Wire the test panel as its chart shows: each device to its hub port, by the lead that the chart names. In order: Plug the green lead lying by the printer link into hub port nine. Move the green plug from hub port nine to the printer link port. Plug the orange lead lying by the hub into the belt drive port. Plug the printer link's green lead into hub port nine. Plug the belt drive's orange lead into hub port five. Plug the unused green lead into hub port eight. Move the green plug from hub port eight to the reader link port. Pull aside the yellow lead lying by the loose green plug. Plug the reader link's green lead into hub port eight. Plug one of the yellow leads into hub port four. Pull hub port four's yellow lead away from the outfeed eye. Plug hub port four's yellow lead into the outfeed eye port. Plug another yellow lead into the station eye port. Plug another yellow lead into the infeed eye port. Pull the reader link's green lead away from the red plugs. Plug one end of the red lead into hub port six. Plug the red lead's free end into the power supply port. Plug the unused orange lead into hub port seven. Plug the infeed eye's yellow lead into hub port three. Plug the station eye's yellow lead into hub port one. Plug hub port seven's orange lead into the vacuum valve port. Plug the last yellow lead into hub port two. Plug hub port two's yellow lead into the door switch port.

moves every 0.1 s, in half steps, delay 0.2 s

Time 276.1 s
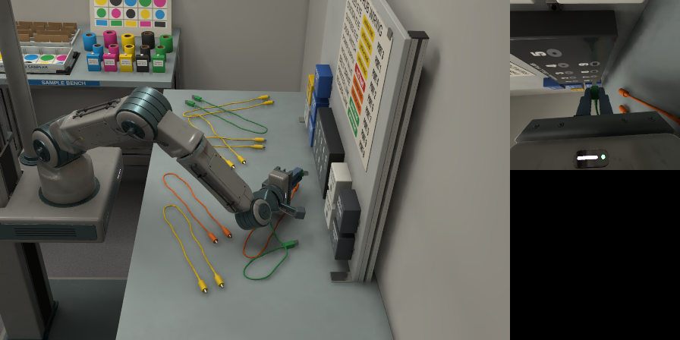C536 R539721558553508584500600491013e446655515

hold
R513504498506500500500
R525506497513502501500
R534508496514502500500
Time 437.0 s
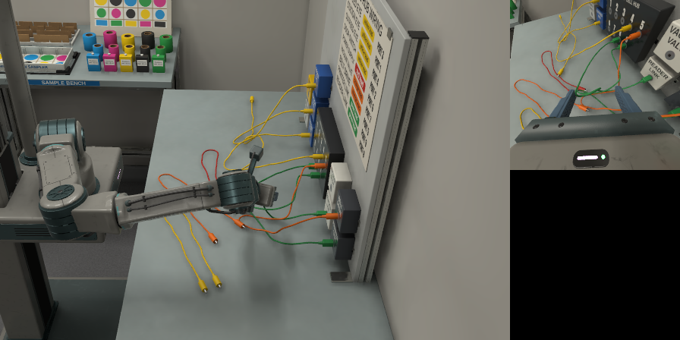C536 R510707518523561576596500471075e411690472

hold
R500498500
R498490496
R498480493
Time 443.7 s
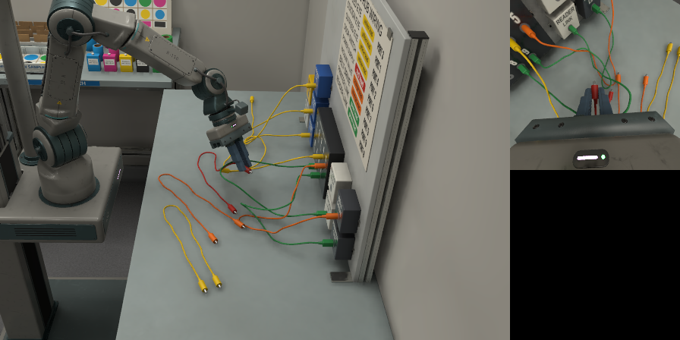C536 R503708546543584468439501421012e404615546

R562524620503444500500e579540476
R564526619498448484500e568532501
R569532604497454477500
R576540586498460476500
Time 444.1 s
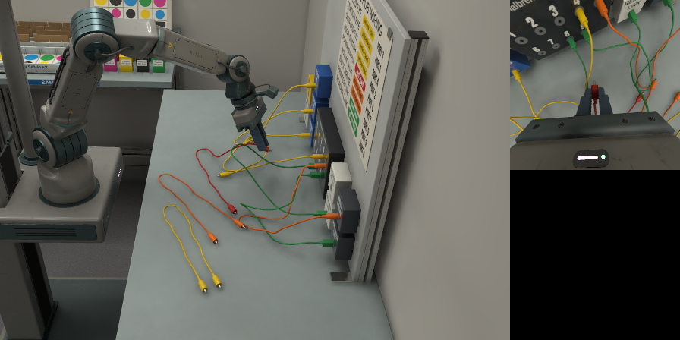C536 R516708569541590489473500404012e419622538

R576548556500472480500
R569548535501482487500
R554540516500490494500
R543532505
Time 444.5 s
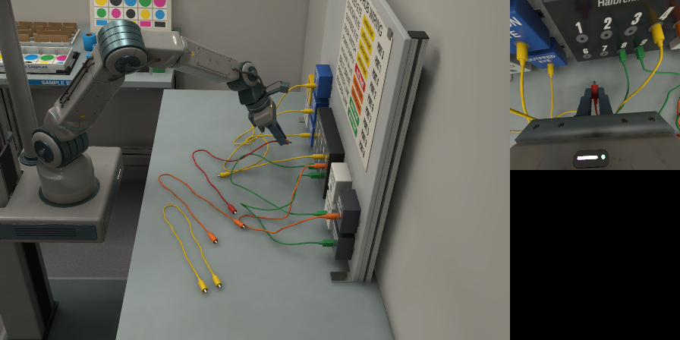C536 R530716587555584501500501400012e433629541

R527520501500498497500
R517512500e515516495
hold
R504502498500500500500
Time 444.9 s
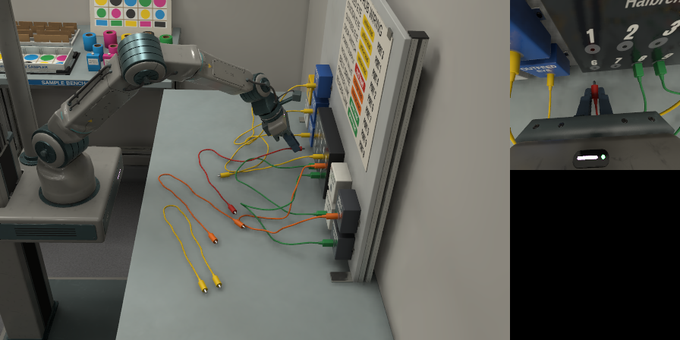C536 R539723590557582503505501400012e441636542

hold
hold
hold
R507496498
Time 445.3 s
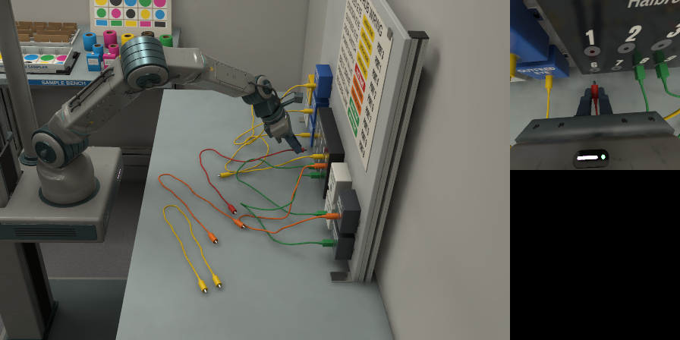C536 R540723589557582503505501400012e443637541

R514494497500502500500
R520494497
R518496498
R516496498
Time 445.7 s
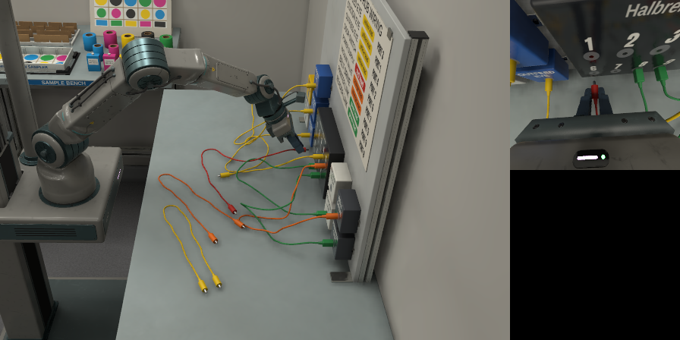C536 R542723589557582503505501400012e443638541

R511498500
R510500501
R510500501
R511500500
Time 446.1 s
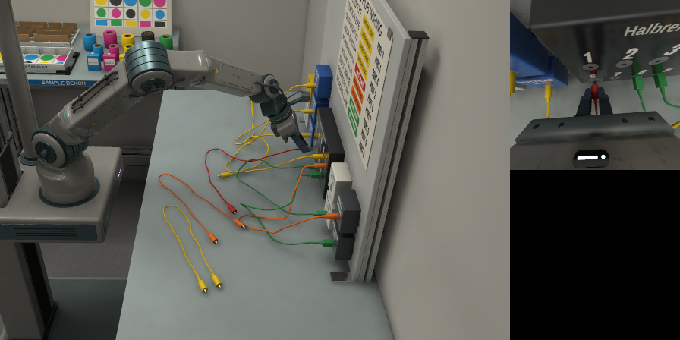C536 R545722589557582503505501400012e445640541

R514500500
hold
hold
R508500500
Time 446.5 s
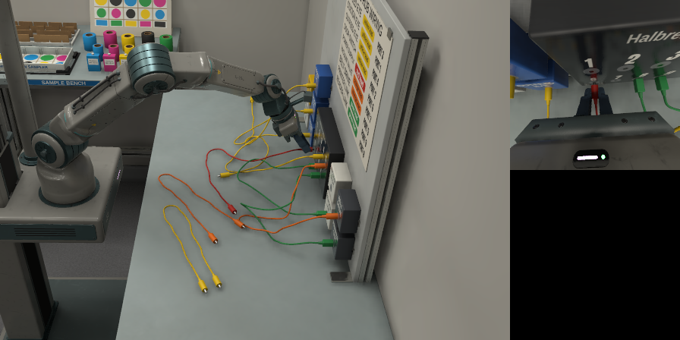C536 R546722589557582503504500400012e446641541

hold
R510500501
R516502501
R521504501
R523504502
R518504501
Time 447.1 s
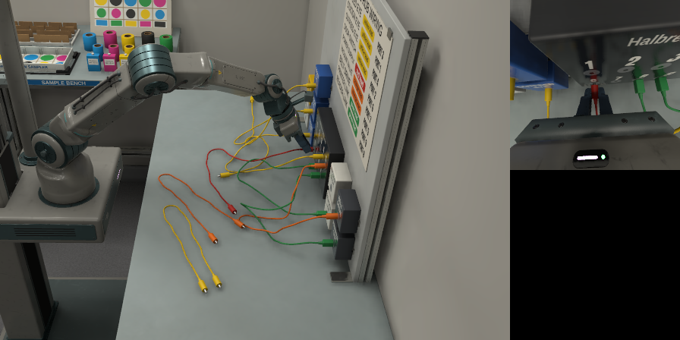C536 R547722589556582503504500400012e447642541

R518504501
R516504501
R506502500
R497500500
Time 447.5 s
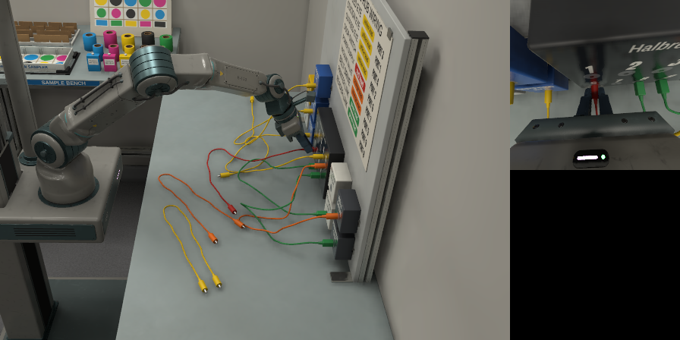C536 R548722589556583503504500400012e448643541

R494500500
hold
hold
R496500499499500501513
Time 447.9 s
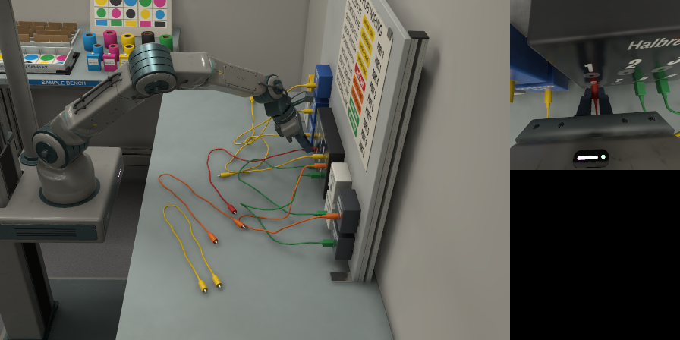C536 R548722589558582503504501400012e447641541

hold
hold
hold
R500498500
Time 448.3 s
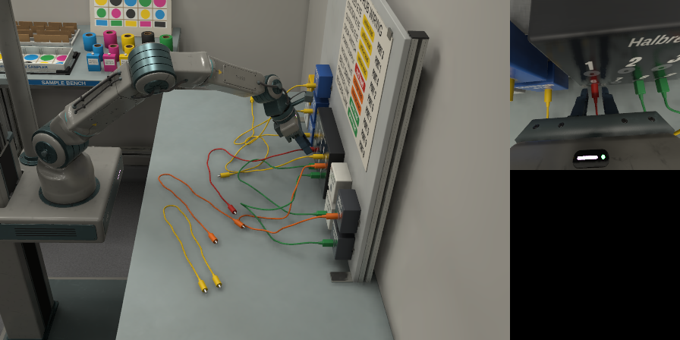C536 R547722589557582503504500400025e446641542

R494492500
R484482499
R467466497
R452454493501504499500e452460490
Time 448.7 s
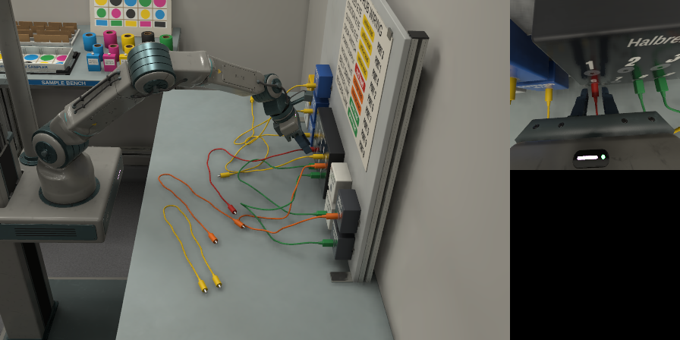C536 R546721589557582503504500400025e446641542

R433448475501514499500
R420452451500526500500
R413468426499540501500
R413488406499552501503
